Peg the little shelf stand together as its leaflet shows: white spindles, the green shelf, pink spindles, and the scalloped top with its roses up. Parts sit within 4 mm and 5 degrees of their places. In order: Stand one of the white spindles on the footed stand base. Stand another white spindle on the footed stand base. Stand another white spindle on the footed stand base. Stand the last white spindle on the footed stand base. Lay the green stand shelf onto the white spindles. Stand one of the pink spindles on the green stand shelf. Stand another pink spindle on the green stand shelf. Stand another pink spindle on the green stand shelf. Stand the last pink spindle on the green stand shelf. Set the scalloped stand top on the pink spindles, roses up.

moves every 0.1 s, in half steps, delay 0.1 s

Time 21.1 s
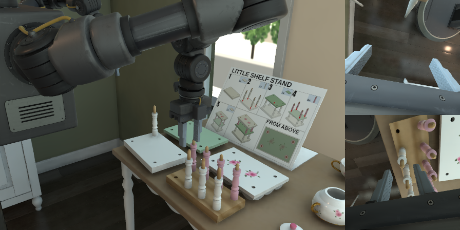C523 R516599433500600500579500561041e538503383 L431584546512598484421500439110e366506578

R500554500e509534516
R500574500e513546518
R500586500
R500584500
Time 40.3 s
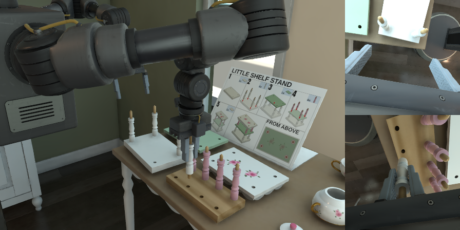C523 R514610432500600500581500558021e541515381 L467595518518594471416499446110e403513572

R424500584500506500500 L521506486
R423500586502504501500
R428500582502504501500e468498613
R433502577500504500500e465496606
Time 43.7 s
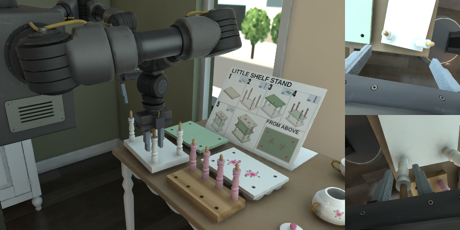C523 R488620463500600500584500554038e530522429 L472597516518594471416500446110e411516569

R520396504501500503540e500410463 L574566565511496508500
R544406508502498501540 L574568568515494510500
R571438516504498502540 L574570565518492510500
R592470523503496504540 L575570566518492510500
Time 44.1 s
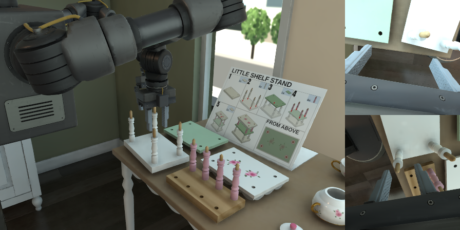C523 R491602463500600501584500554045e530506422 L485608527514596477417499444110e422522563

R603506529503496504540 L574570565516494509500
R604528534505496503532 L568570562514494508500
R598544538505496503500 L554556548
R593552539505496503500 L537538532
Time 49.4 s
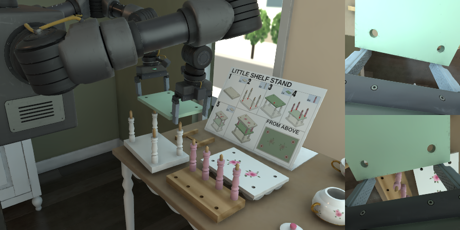C523 R516598472495599509584500555110e536510410 L482598524506599491416501445110e427510557

R441500466 L457502449
R455502478e501496494 L469502460
R467502489 L480502471
R480500498 L493500480
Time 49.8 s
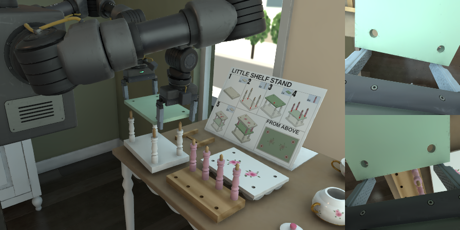C523 R506599464494599509584500554110e537510407 L472599516506599492416501446110e424510559

L500498487
hold
R493496508
hold
R492500510 L505500491
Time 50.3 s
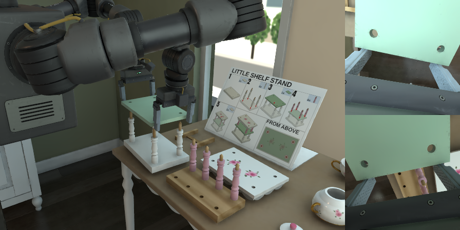C523 R504599462494599509584500554110e537510407 L470599514506599491416500446110e424510560

R492506510502500501500 L508508490
R493514508 L508514490496502498500
R493516508504502502500 L508516490
R492516510 L506516489
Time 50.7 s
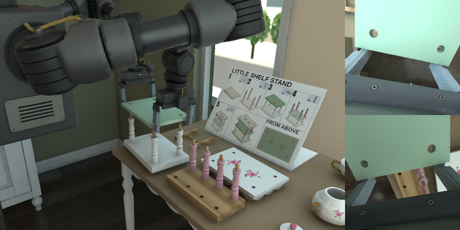C523 R504601462494599508584500554110e537511407 L471601514506599491416500446110e424511560

R493514508 L506516489
R493514508 L506514489
R492512510 L505512491
R494512511 L505512491
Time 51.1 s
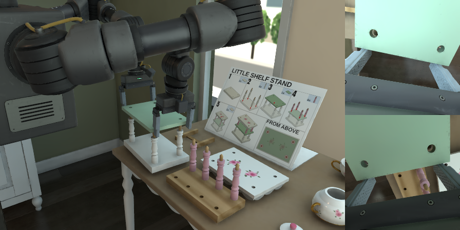C523 R504605462494599509585500553110e538514408 L471605514506599491415500447110e425514560

R494510511 L505510491
R493508508 L506506489
R493502508 L506502489
hold
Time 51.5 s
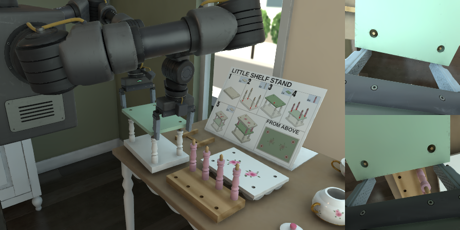C523 R504607462494599509585500553110e538516408 L471607515506599491415500447110e425516560

hold
R494502511 L505504491
R494508511 L505510491
R492516510 L505516491
R493520508 L506518489
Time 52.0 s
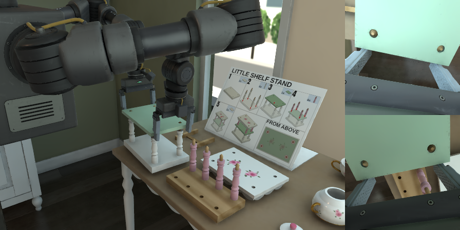C523 R504608462494599509584500554110e538517408 L471608515506599491416500446110e426517560

R493518508 L506518489
R495514509 L506514489
L506508489
hold
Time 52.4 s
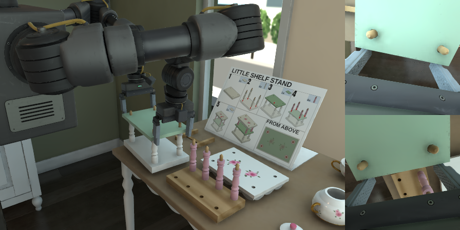C523 R504612462494599509585500553110e538520409 L471612515506599491415500447110e426520560

hold
R498500504 L502500496
R502498496 L497498501
R504488493 L494490506
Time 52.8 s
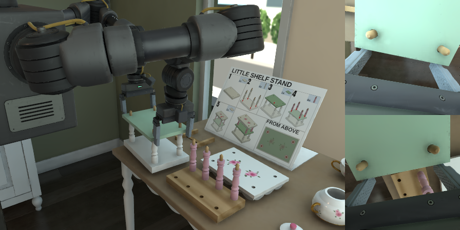C523 R504612462494599509584500553110e538520409 L471612515506599491415500447110e426520560

R506474489 L492478510
R508452490498498499500 L495460509
R516438491496496498460 L492448510
R544452486490490492460 L481452531
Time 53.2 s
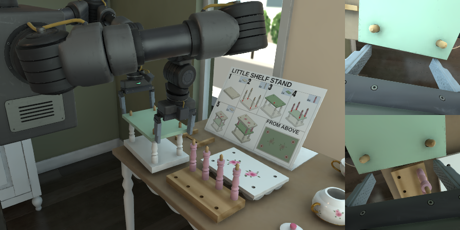C523 R505608461494599510584500554110e539517405 L470608516507599490415500447110e423517562

R573480474485486490460e495466488 L466470559500498500500
R573502474487488491500 L454488584498496499500e419488544
R558506482492492493460 L445498596496494498500e401498551
R528504490496496495460 L443502596495494497500e396506548
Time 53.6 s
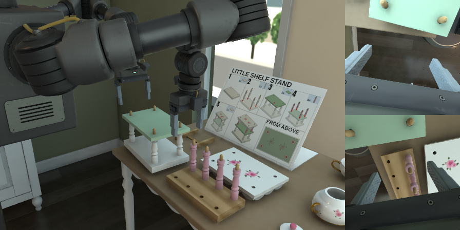C523 R517602456498600502580500560082e538510402 L464601526507599489416500446110e412513568

L443508596495492497500e395510543
R500500500 L445508596495492497500
L445510597495494497500
L445508597497494496500
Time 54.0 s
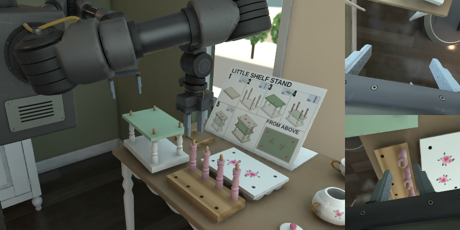C523 R520602455500600500579500562042e538510402 L453602546510598486419500441110e392514576

L446508591
L457504570500498500500
L472502546
R501500498 L489500524500498500500
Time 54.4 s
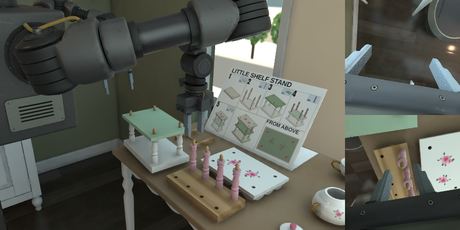C523 R520602455500600500579500561042e538510402 L443604564512598484420500439110e376517580

hold
hold
L498500499
hold
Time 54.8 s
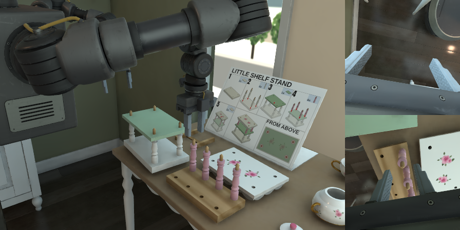C523 R520603455500600500579500561042e538510402 L441604567512598484421500439110e374517580

R500506500
R500518500
R500540500
R500564500
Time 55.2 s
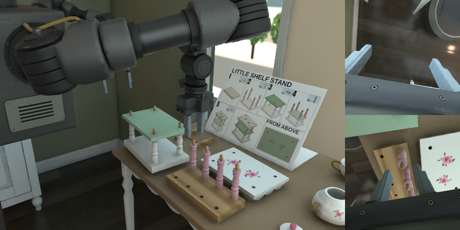C523 R520603455500600500579500561042e538511402 L441604567512598484421500439110e374517580

R500584500
R500588500
R500576500
R499552497
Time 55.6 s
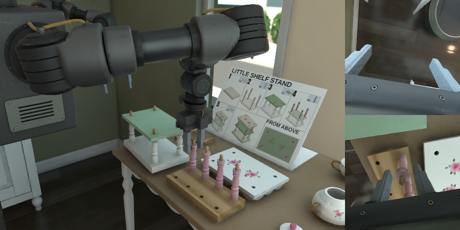C523 R520619455500600500579500561042e539522405 L441604567512598484421500439110e374517580

R498530499500500500460
R500516500
R500508500
R500502500
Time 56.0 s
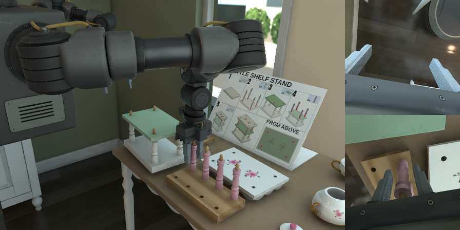C523 R520627455500600500579500561038e540528406 L441604567512598484421500439110e374517580

hold
hold
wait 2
R500486500
R500468500
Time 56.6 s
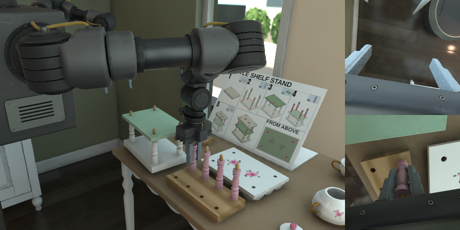C523 R520627455500600500579500561021e540528406 L441604567512598484421500439110e374517580

R499442502
R496424503e498444492
R492408511500502500500e491430500
R485400524e485426510
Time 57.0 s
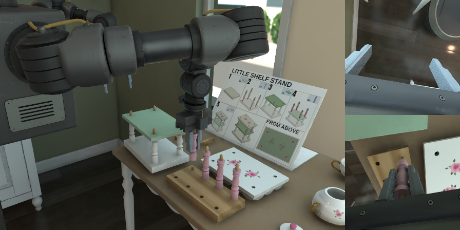C523 R520615456500600500579500561021e539521405 L441604567512598484421500439110e374517580

R475402541499502502500e475420530
R469408553499502502500e464414544
R460422565500504500500e459430558
R456434572500506500500e458450564
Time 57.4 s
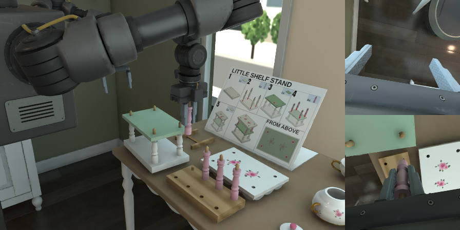C523 R515596464500600500580500560021e535505410 L441604567512598484421500439110e374517580

R451446581500506500500
R449460584500504500500
R446472591500504500500
R443484592500504500500e440482586
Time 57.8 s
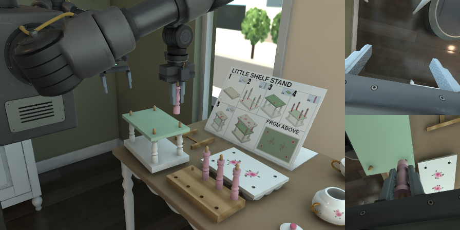C523 R507586478500600500582500557021e526497424 L441604567512598484421500439110e374517580

R442494594500504500500e430482587
R443500592503504499500e430492582
R446508591
R449512586502502501500
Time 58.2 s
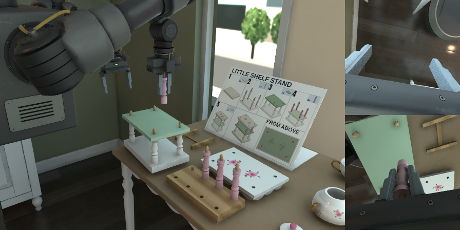C523 R495584497500600499584500555021e513494442 L441604567512598484421500439110e374517580

R461514567
R473510545
R486506522501500498500
L501498498
